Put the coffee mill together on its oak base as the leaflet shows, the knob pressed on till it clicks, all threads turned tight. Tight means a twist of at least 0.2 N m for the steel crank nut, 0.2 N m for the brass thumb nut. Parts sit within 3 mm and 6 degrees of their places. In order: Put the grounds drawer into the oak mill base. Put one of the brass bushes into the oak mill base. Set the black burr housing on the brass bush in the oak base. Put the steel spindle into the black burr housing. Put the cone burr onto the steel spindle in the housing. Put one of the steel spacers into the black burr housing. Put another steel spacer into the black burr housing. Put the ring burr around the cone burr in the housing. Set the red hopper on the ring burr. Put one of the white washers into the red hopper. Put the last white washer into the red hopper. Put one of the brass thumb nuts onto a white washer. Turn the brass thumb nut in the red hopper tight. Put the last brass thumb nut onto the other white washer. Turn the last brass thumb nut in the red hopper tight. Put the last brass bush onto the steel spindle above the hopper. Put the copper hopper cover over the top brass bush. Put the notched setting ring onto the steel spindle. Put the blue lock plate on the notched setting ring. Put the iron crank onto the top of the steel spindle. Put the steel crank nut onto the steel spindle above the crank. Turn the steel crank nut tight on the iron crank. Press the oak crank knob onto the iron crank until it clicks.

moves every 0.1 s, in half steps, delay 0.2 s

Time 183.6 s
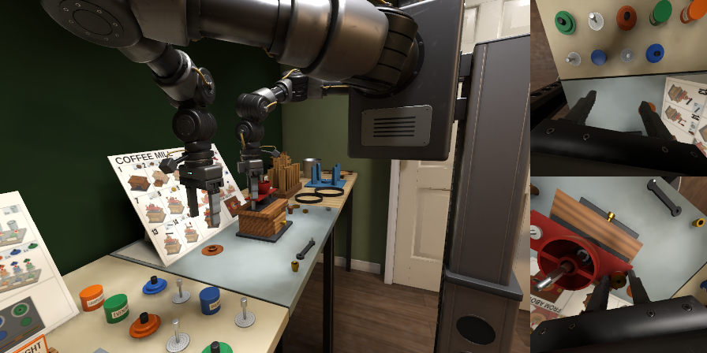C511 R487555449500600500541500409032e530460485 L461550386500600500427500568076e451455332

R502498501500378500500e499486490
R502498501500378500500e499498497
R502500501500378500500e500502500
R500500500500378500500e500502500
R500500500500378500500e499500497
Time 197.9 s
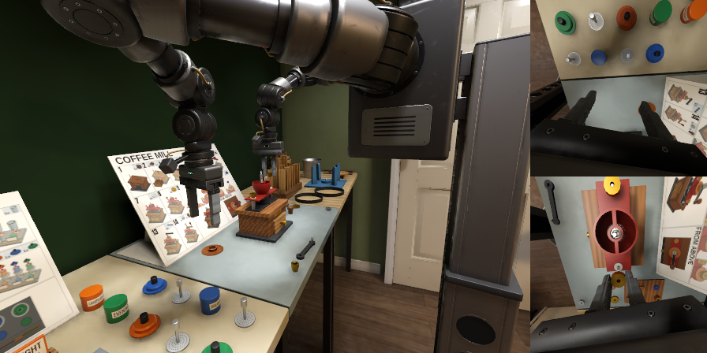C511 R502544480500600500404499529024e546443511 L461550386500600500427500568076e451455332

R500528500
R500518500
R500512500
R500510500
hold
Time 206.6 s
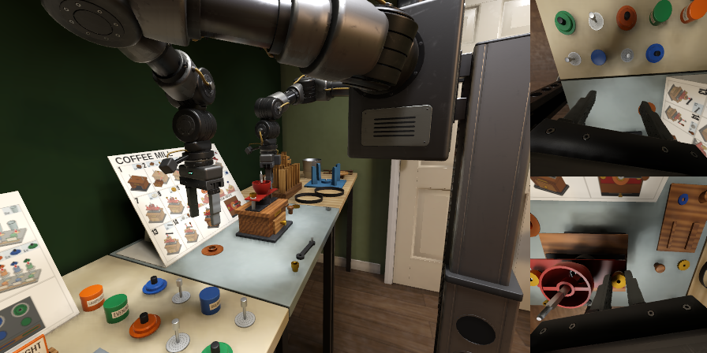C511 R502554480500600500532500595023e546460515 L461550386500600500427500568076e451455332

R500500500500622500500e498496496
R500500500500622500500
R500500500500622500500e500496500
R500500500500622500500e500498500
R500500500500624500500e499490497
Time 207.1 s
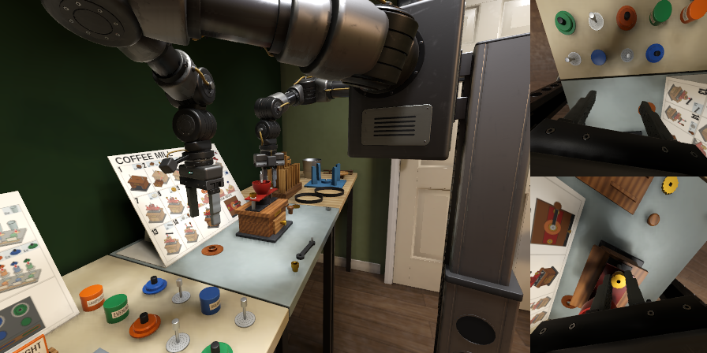C511 R502555480500600500599500514023e546461516 L461550386500600500427500568076e451455332

R500500500500624500500e500500500
R500500500500624500500e500502500
R500500500500624500500e500498500
R500500500500622500500
R500500500500622500500e500498500
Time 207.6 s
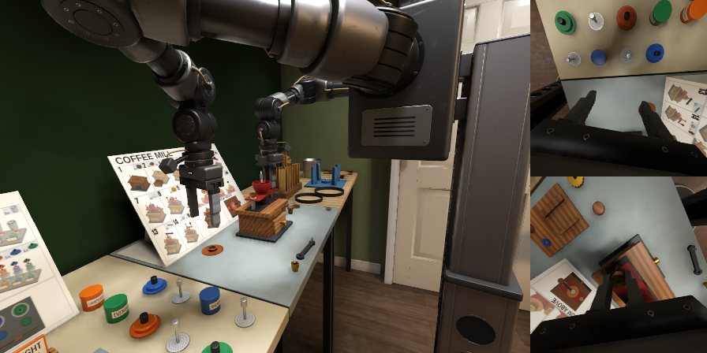C511 R503555480500600500556500417023e546461515 L461550386500600500427500568076e451455332

R500500500500624500500
R500500500500598500500
R500500500500552500500
hold
hold
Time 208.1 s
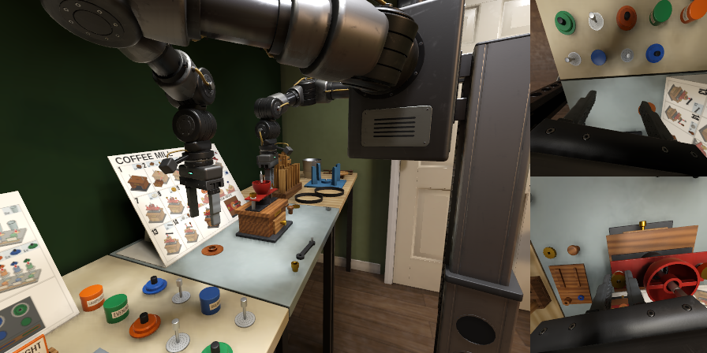C511 R503555480500600500463500407023e546463516 L461550386500600500427500568076e451455332

hold
R500500500500500500510
hold
hold
hold
hold
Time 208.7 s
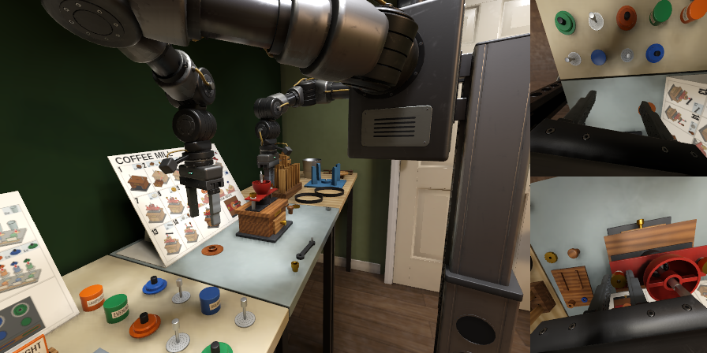C511 R502555480500600500460500408032e546463516 L461550386500600500427500568076e451455332

hold
R502500501500472500500e499486497
R502500501500426500500
R500498500500390500500
R501498498500378500500e496476491
R500500500500376500500
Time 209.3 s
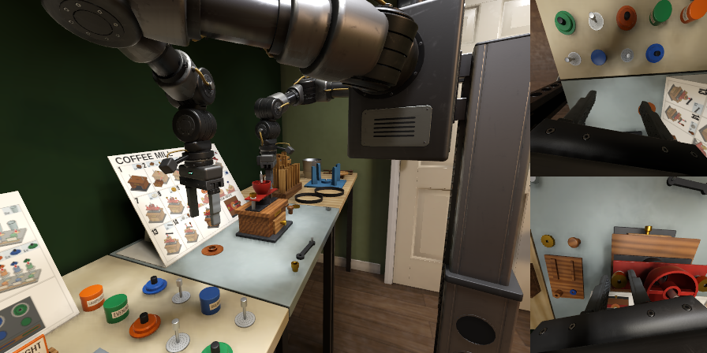C511 R503555480500600500493500400033e546461515 L461550386500600500427500568076e451455332

R500500500500378500500e497468489
R500500500500378500500
R500498500500378500500
R501498498500376500500e494472483
R500500500500376500500
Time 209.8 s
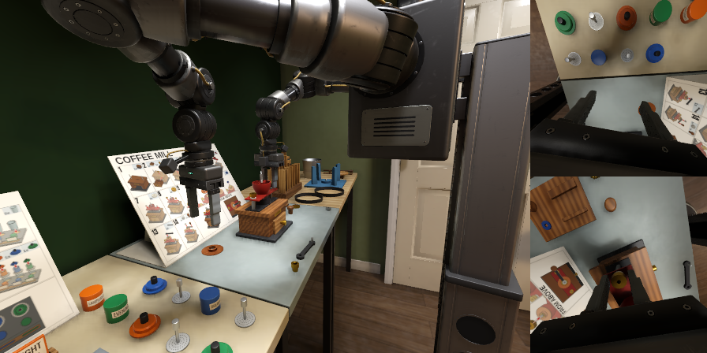C511 R502555480500600500586500449033e545454512 L461550386500600500427500568076e451455332

R500500500500378500500
R500500500500376500500
R500498500500378500500e500486493
R502500501500378500500e502498501
R502500501500376500500
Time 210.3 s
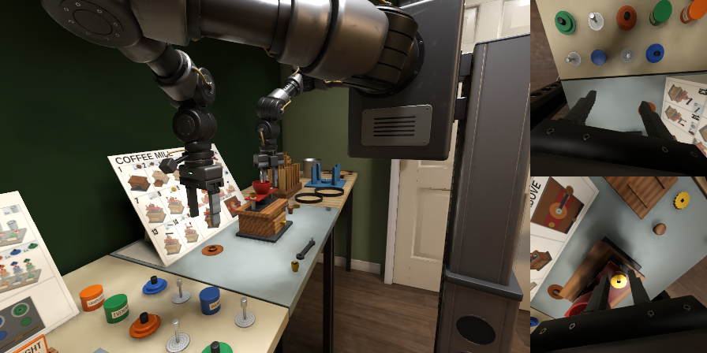C511 R502555480500600500584500555033e543448508 L461550386500600500427500568076e451455332

R500500500500376500500e501502503
R500498500500376500500
R500500500500378500500e501502503
R500500500500378500500e500500500
R500500500500378500500e501504503
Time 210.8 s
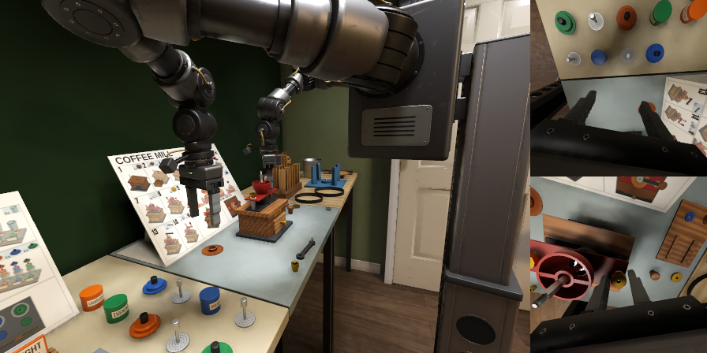C511 R503555480500600500488500599033e543447508 L461550386500600500427500568076e451455332

R500500500500376500500e501504503
R502500501500378500500
R502500501500378500500e501494498
R500498500500378500500e502498501
R500500500500378500500
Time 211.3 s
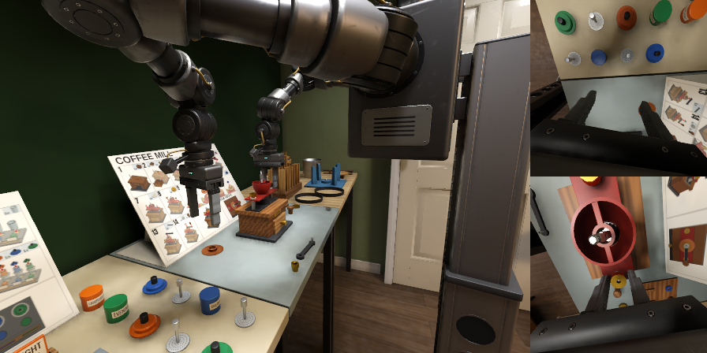C511 R503555480500600500406500534033e543447508 L461550386500600500427500568076e451455332

R500500500500376500500
R500500500500402500483
R500500500500450500500
hold
hold
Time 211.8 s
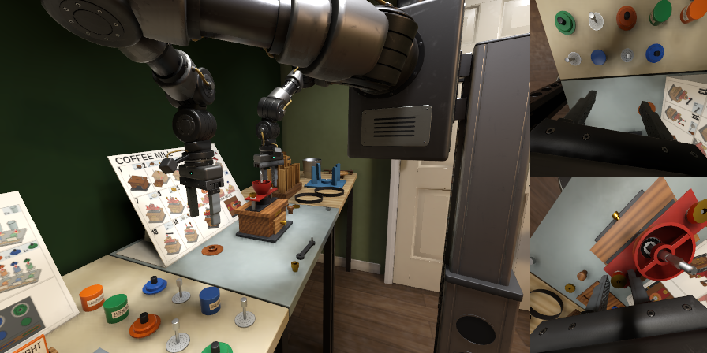C511 R502555480500600500419500441027e543444505 L461550386500600500427500568076e451455332

R500500500500528500500
R500500500500574500500
R500500500500610500500
R500500500500620500500
R500500500500624500500
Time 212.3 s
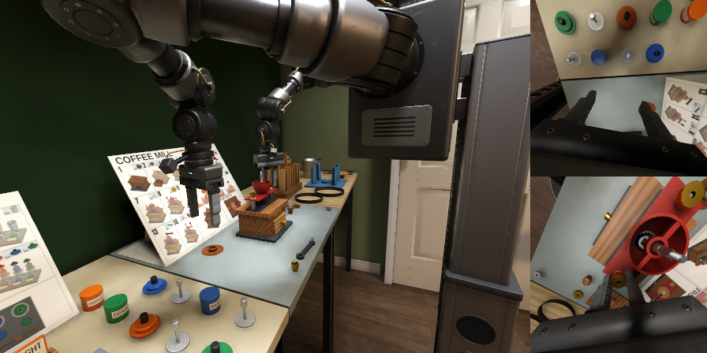C511 R502555480500600500405500470024e543445506 L461550386500600500427500568076e451455332

R500500500500624500500e504524516
R500500500500624500500
R500500500500622500500
R500500500499624502500
R500500500499624502500
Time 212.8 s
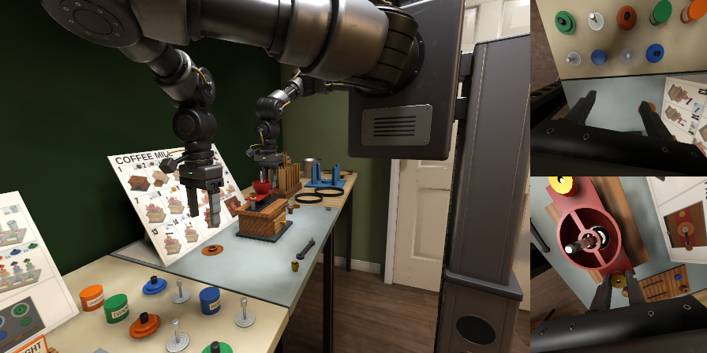C511 R503555480500600501430500572024e544452511 L461550386500600500427500568076e451455332

R500500500500622500500e505524512
R500500500500622500500
R500500500500624500500
R500500500500622500500e503508507
R500500500500622500500e500500500
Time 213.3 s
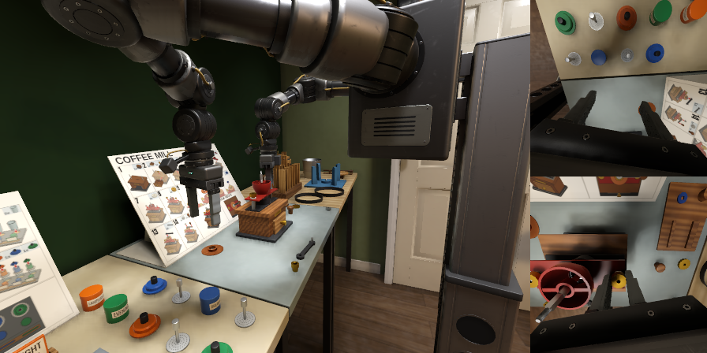C511 R503555480500600500534500594024e545459515 L461550386500600500427500568076e451455332

R500500500500622500500e499494497
R500500500500624500500e500498500
R500500500500624500500e500500500
R500500500500624500500e500500500
R500500500500622500500e500500500
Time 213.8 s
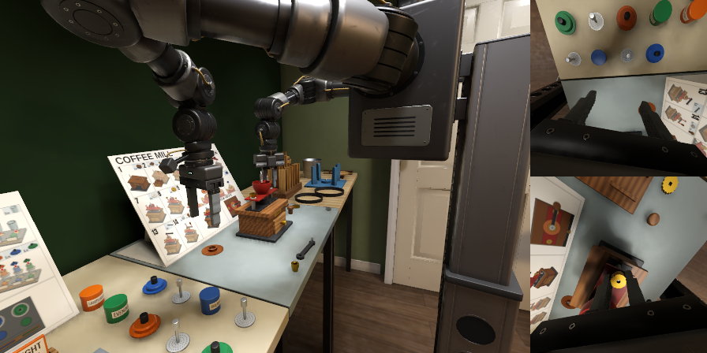C511 R503555480500600500599500512024e546461515 L461550386500600500427500568076e451455332

R500500500500624500500e500498500
R500500500500624500500
R502500501500624500500e500500500
R502500501500622500500
R502500501500622500500e500506500
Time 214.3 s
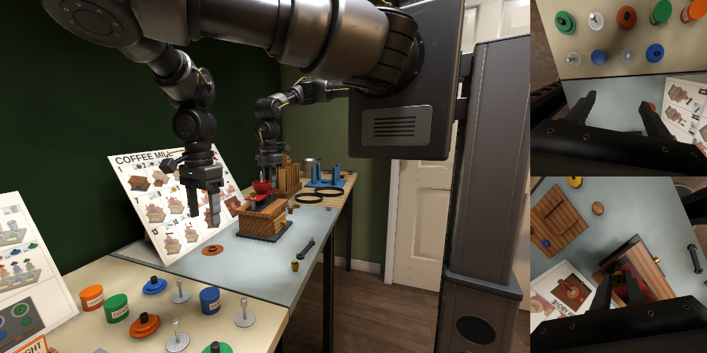C511 R502555480500600500555500416024e546462515 L461550386500600500427500568076e451455332

R500500500500624500500e500500500
R500500500500596500500
R500500500500550500500
hold
hold
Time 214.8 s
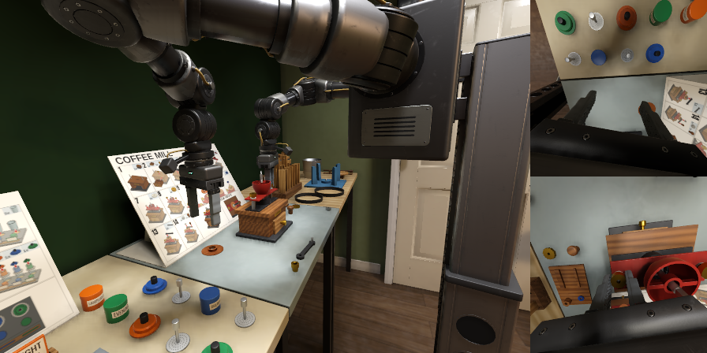C511 R502555480500600500462500407024e546462515 L461550386500600500427500568076e451455332

hold
R500500500500500500510
R500500500500500500509
hold
hold
R502500501500474500500
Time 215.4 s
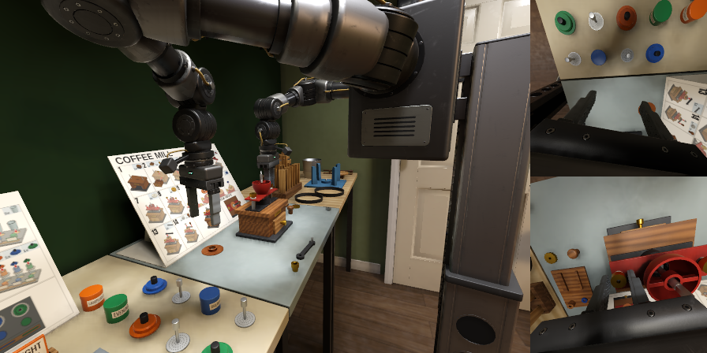C511 R502555480500600500460500408034e546463516 L461550386500600500427500568076e451455332

R502500501500426500500e499476495
R501500498500392500500
R501498498500380500500
R500498500500378500500
R499500502500376500500e497468489
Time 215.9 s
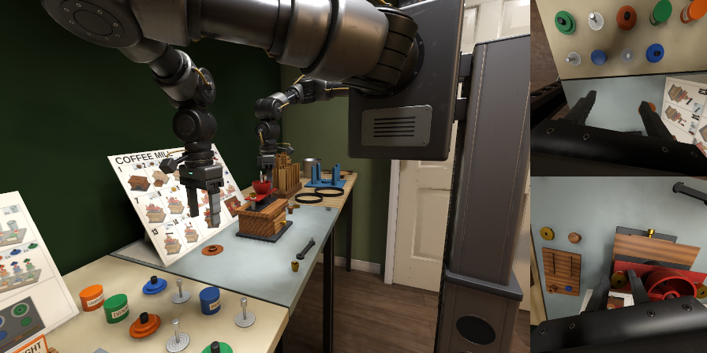C511 R503555480500600500504500400033e545459514 L461550386500600500427500568076e451455332

R500500500500376500500
R500498500500376500500
R502500501500376500500e497474486
R502500501500378500500
R500498500500378500500
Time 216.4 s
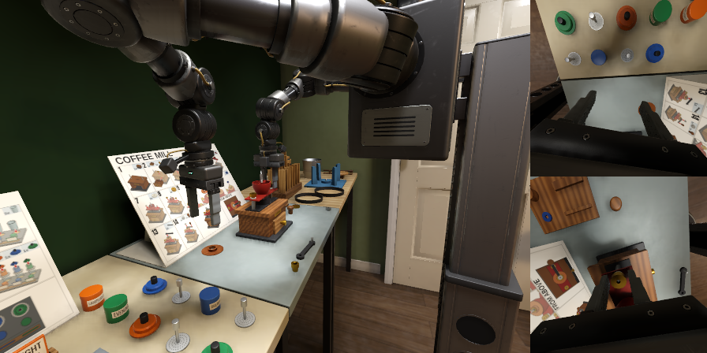C511 R502555480500600500591500459033e544452511 L461550386500600500427500568076e451455332

R500500500500378500500e497484489
R500500500500376500500
R500500500500378500500e500498500
R500498500500378500500
R502500501500378500500e501504503
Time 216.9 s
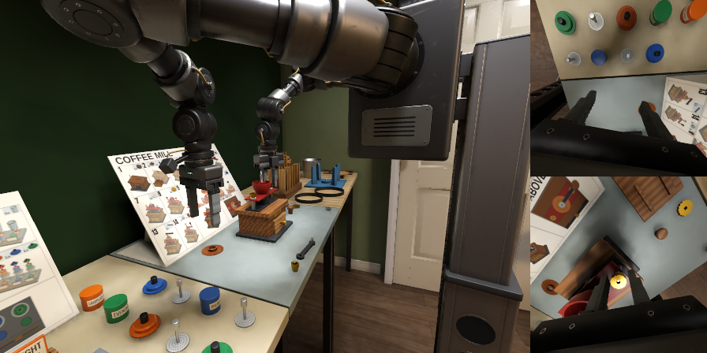C511 R503555480500600500578500563033e543447508 L461550386500600500427500568076e451455332

R502500501500376500500e503506507
R500500500500376500500
R500500500500376500500e500498500
R501500498500376500500
R500500500498378499500e503504507
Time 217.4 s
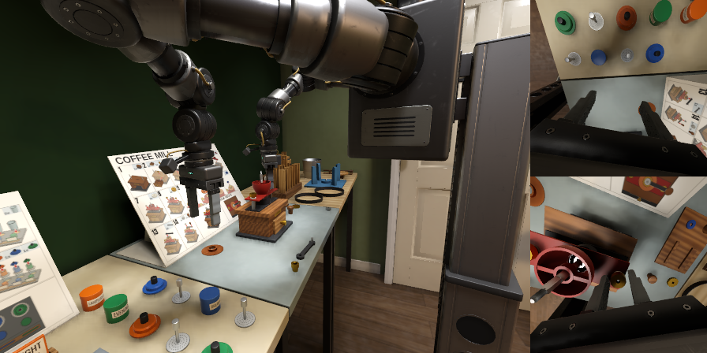C511 R503555480500600500479500598033e543447508 L461550386500600500427500568076e451455332

R500498500500378500500
R500500500500378500500e501508505
R500500500500376500500
R502500501500376500500e501502503
R500498500500376500500
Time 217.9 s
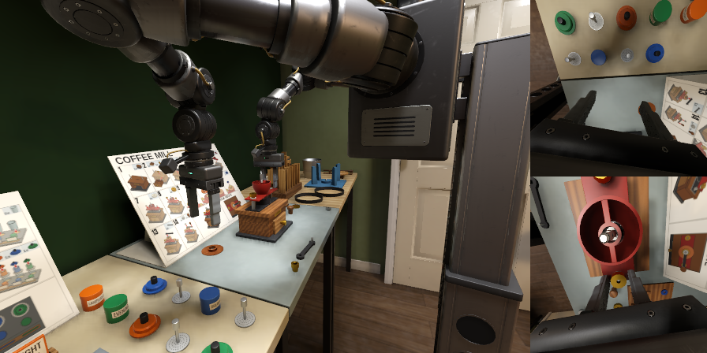C511 R502555480500600500403500525033e543447508 L461550386500600500427500568076e451455332

R500500500500404500482
R500500500500450500500
hold
hold
hold
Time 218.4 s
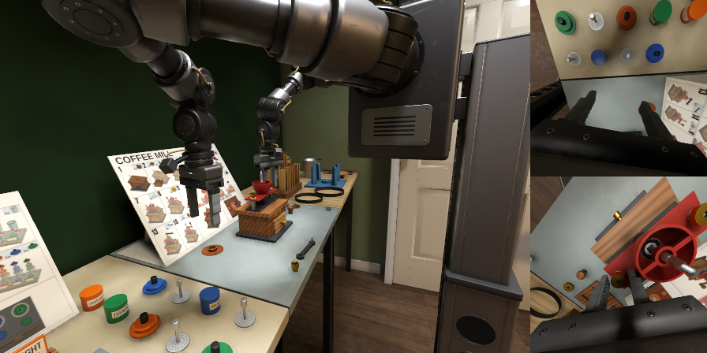C511 R502555480500600500419500441029e543445507 L461550386500600500427500568076e451455332

hold
R500500500500526500500
R500500500500574500500
R500500500500608500500
R500500500500622500500
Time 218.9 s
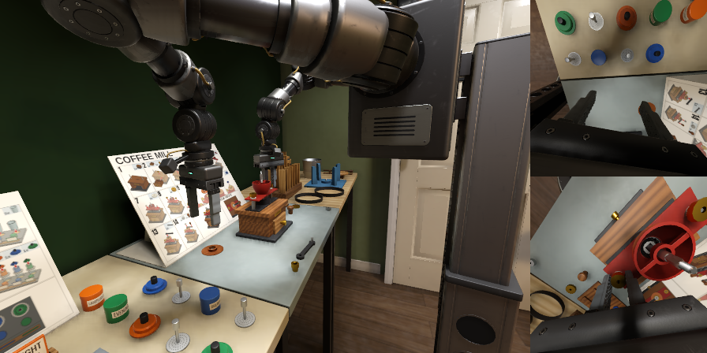C511 R502555480500600500412500452024e543446507 L461550386500600500427500568076e451455332

R500500500500624500500
R500500500500624500500
R500500500500622500500
R500500500499624502500
R500500500499624502500e506522513
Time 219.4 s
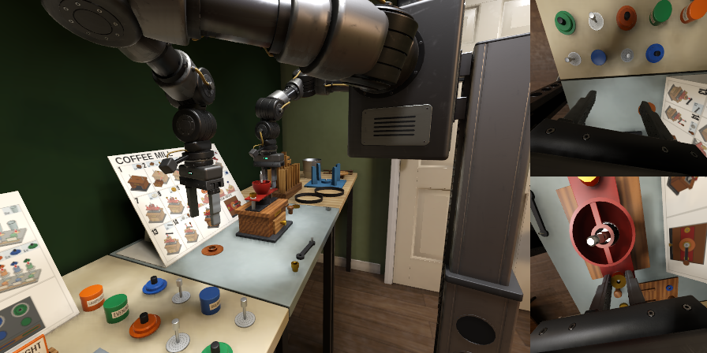C511 R502555480500600500416500555024e544453512 L461550386500600500427500568076e451455332

R500500500500624500500
R500500500500622500500
R500500500500622500500
R500500500500622500500e501506503
R500500500500624500500e500498500
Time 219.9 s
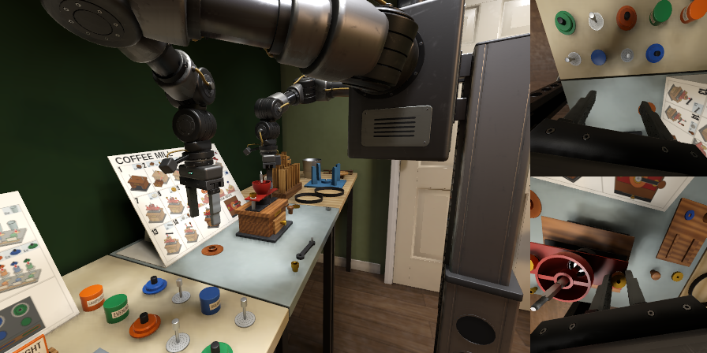C511 R502555480500600500512500599024e545460515 L461550386500600500427500568076e451455332

R500500500500624500500e499492497
R500500500500622500500
R500500500500622500500e500498500
R500500500500622500500e500498500
R500500500500622500500e500494500
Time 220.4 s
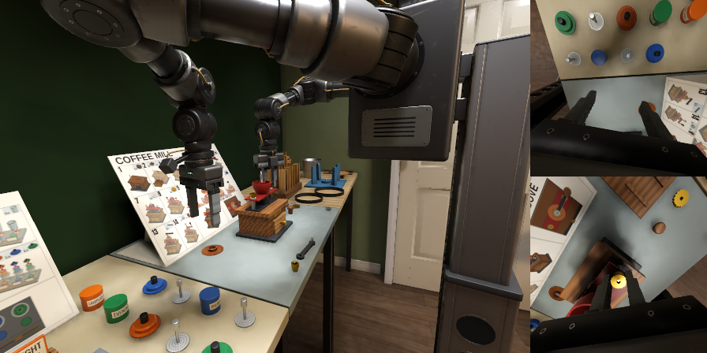C511 R502555480500600500594500533024e546461515 L461550386500600500427500568076e451455332

R500500500500624500500e500502500
R500500500500622500500e500500500
R500500500500624500500e500502500
R500500500500624500500e500498500
R500500500500624500500e500500500
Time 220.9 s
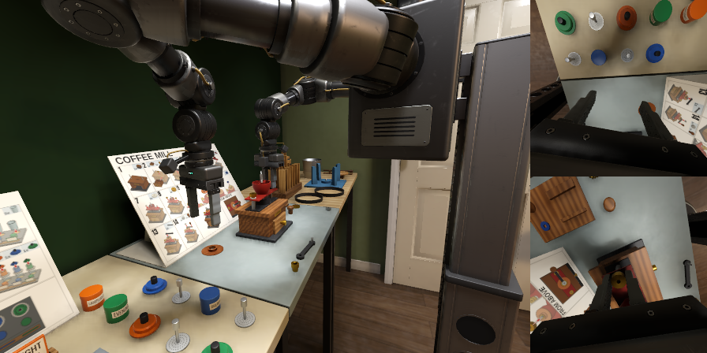C511 R503555480500600500572500430024e546461515 L461550386500600500427500568076e451455332

R500500500500624500500
R500500500500622500500e501520503
R500500500500596500500
R500500500500550500500
hold
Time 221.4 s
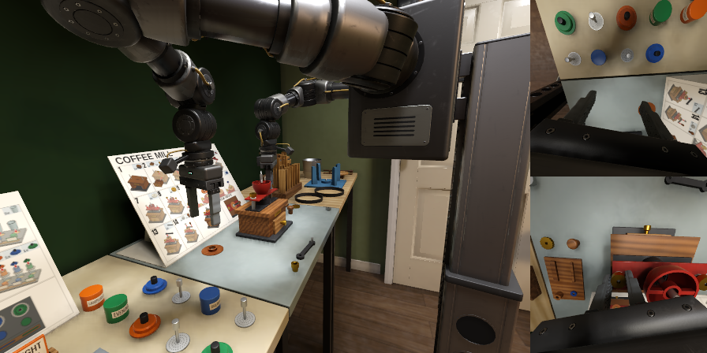C511 R503555480500600500472500404024e546463516 L461550386500600500427500568076e451455332

R500500500500502500500
hold
R500500500500500500510
R500500500500500500508
hold
hold
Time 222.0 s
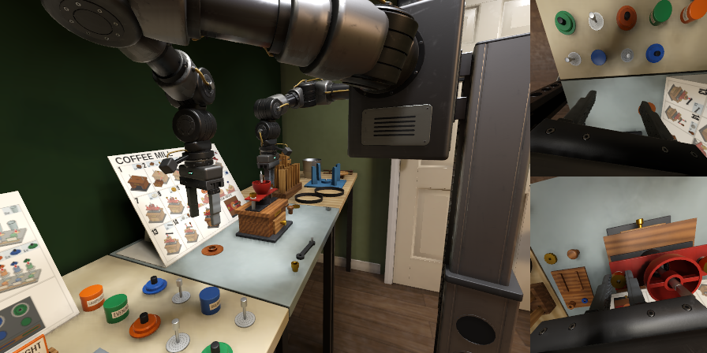C511 R503555480500600500459500409024e546465516 L461550386500600500427500568076e451455332

R502500501500492500500
R502500501500450500500
R500500500500406500500e497478493
R500500500500382500500
R501500498500378500500
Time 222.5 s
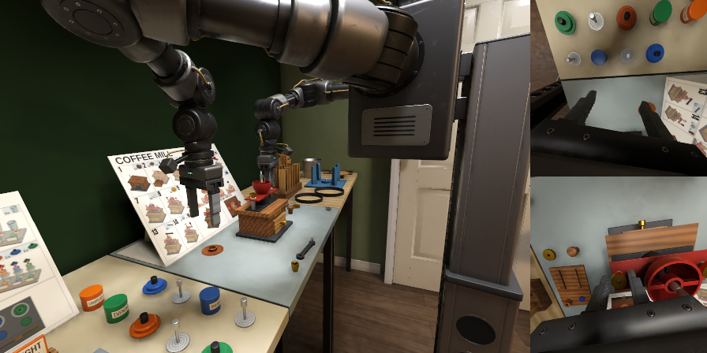C511 R503555480500600500472500404032e546464516 L461550386500600500427500568076e451455332

R501498498500378500500e495470488
R500500500500376500500
R500498500500376500500
R502500501500378500500e495472485
R502500501500378500500
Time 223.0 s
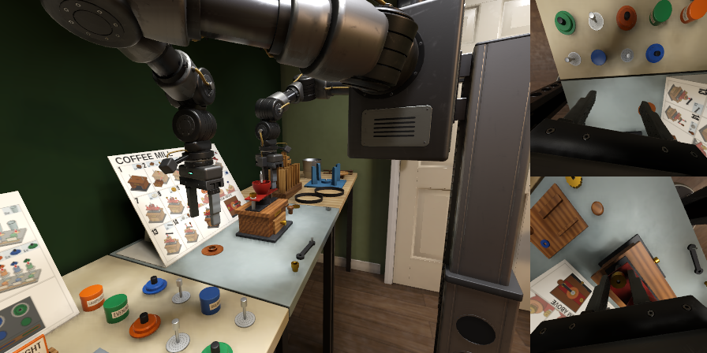C511 R502555480500600500572500431032e545457513 L461550386500600500427500568076e451455332

R500500500500378500500
R500500500500378500500e496472484
R500498500500376500500
R500498500500376500500e498486492
R500500500500376500500
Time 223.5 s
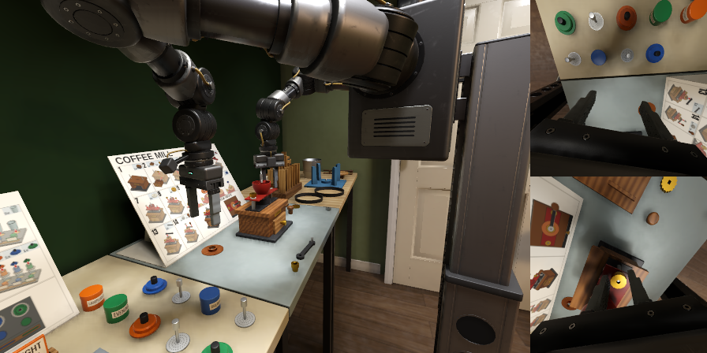C511 R502555480500600500595500532032e544450510 L461550386500600500427500568076e451455332

R500502500499376502500e500500500
R502500501499378502500e502500504
R502500501500378500500e502500504
R500498500500378500500e501504503
R500500500500376500500
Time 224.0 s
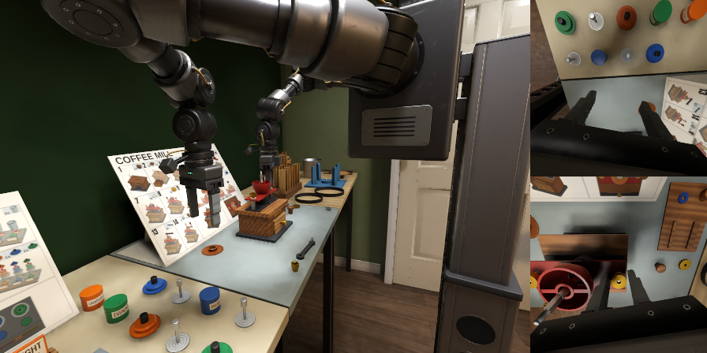C511 R503555480500600500512500599032e543448508 L461550386500600500427500568076e451455332

R500500500500378500500e500500500
R500500500500376500500
R500500500500376500500e501504503
R502498501500378500500e501502503
R502500501500378500500e501504503
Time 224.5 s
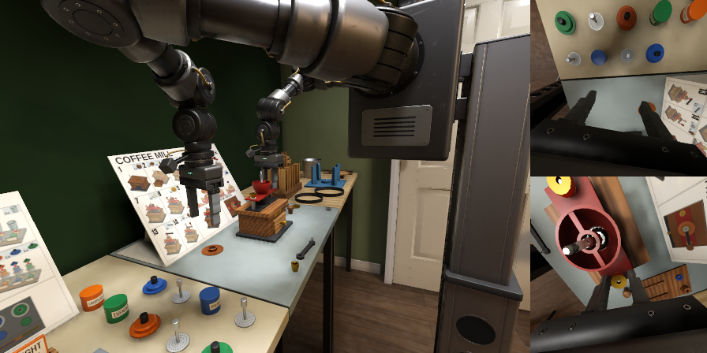C511 R502555480500600500417500556032e543447508 L461550386500600500427500568076e451455332

R500500500500376500500
R500500500500384500483
R500498500500426500500
R500498500500470500500
hold
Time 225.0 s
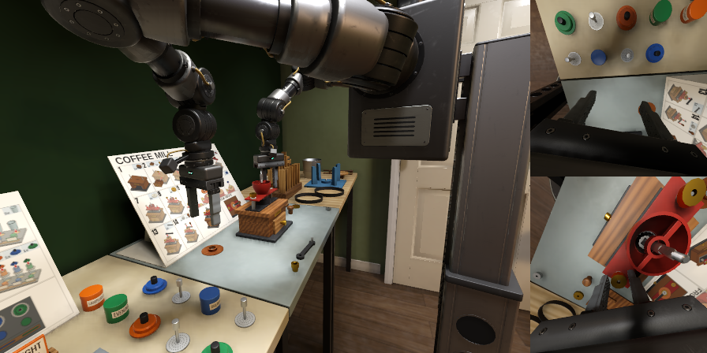C511 R503555480500600500412500452032e543446507 L461550386500600500427500568076e451455332

R500500500
hold
R500500500500508500500
R500500500500546500490
R500500500500588500500
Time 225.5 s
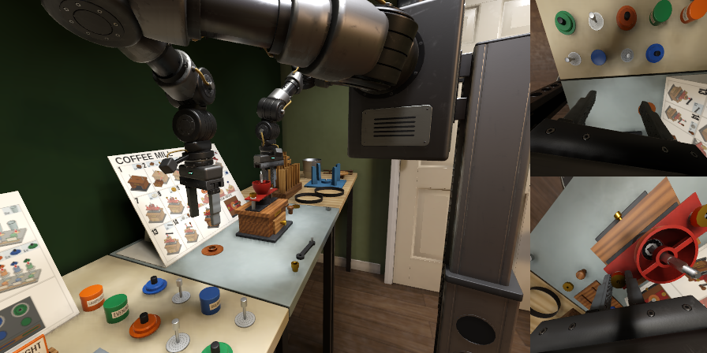C511 R502555480500600500419500441023e543445506 L461550386500600500427500568076e451455332

R500500500500610500500
R500500500500612500500
R500500500500614500500
R500500500500614500500
R500500500500614500500
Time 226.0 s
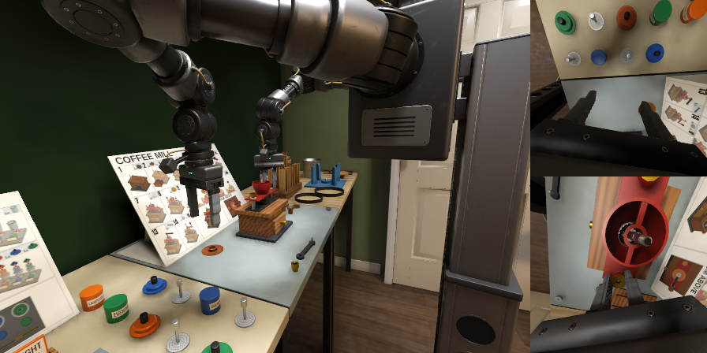C511 R502555480500600500400500509023e544450510 L461550386500600500427500568076e451455332

R500500500500616500500
R500500500500616500500
R500500500500616500500e502524508
R500502500500618500490
R502502501500618500500
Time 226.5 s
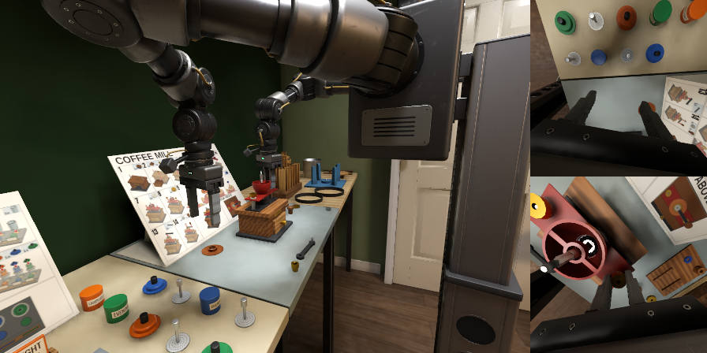C511 R502555480500600500454500589024e545457514 L461550386500600500427500568076e451455332

R502502501500616500500e503518507
R500502500500614500500e500500500
R500502500500616500500
R500502500500616500500e500498500
R501500498500616500500
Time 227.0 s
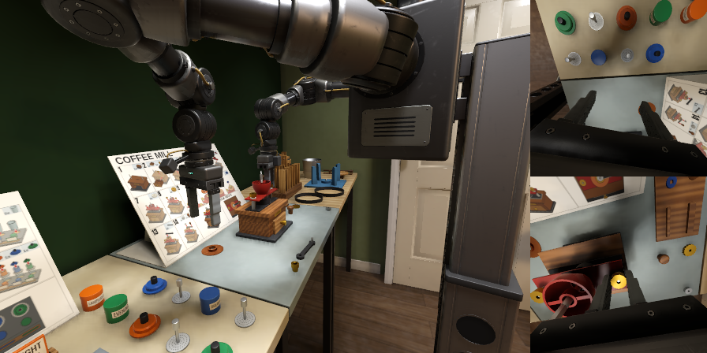C511 R502555480500600500552500585025e546461515 L461550386500600500427500568076e451455332

R501500498500616500500e500496500
R500500500500618500500e500498500
R500500500500616500500e500498500
R501500498498616499500e500498500
R500500500500608500500
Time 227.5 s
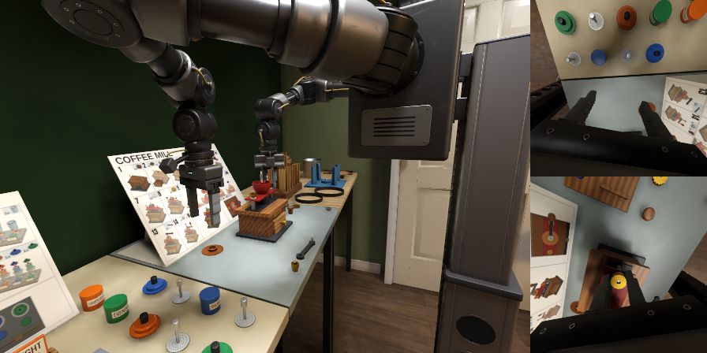C511 R502555480500600500600500499024e546461515 L461550386500600500427500568076e451455332

R502500501500572500500
hold
R500500500500506500500
hold
hold
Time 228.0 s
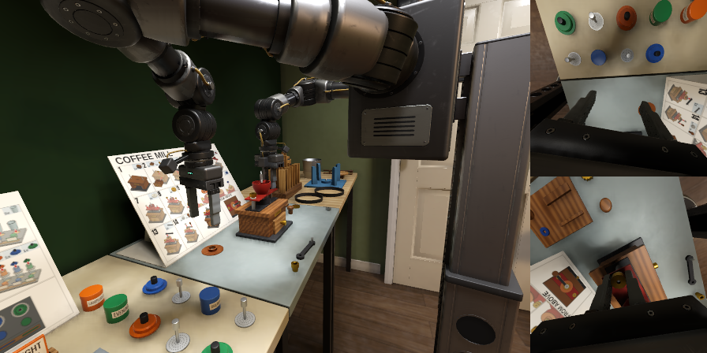C511 R503555480500600500575500433024e546463516 L461550386500600500427500568076e451455332

R502500501500546500500e499488497
R502500501500584500500
R502500501500566500500e500502500
R500500500500530500500
hold
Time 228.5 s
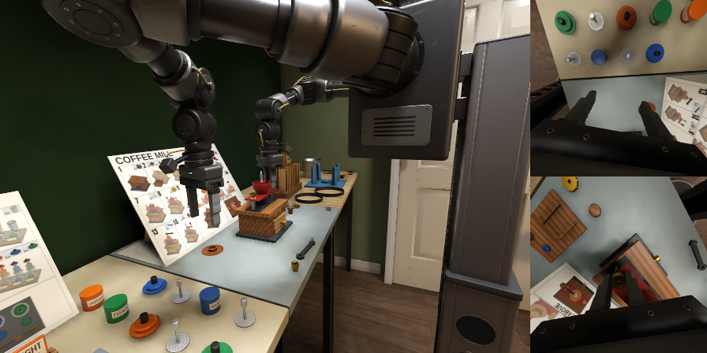C511 R503555480500600500552500415024e546462515 L461550386500600500427500568076e451455332

hold
hold
R500500500500548500500e500498500
R503500499500588500500e499496497
R503500499500570500500
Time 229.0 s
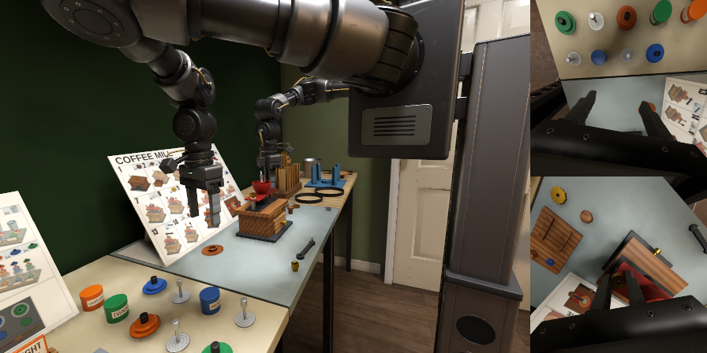C511 R503555480500600500539500408024e546462515 L461550386500600500427500568076e451455332

R503500499500528500500
R500500500
hold
hold
R500500500500500500510
hold
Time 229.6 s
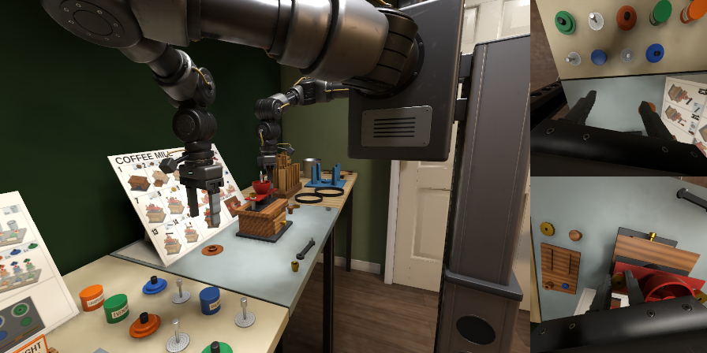C511 R503555480500600500500500400023e546462515 L461550386500600500427500568076e451455332

hold
hold
hold
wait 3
R500484500 L540520507502534497460
R504466505500494500500 L579542517505568496460
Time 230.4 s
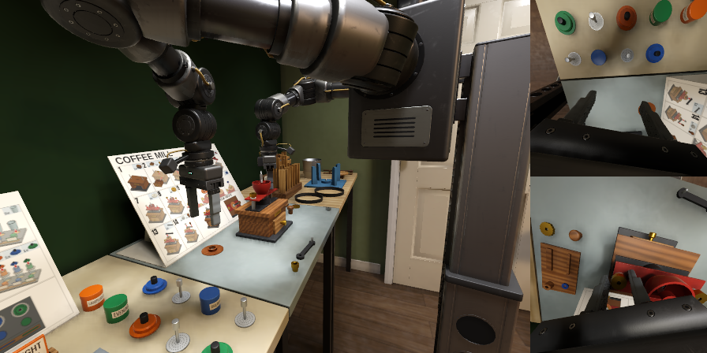C511 R503556480500600500500500400033e546462515 L461550386500600500427500568076e451455332

R523454532500466500500 L600552520504584493460e483532553
R544456563500438500500 L602550521505584491460e486536566
R558474586498424499500 L602550521503584490500
R565496594498420499500e575476566 L603552519502584489500
R566506597500418500500e579482563 L599550517499584490500
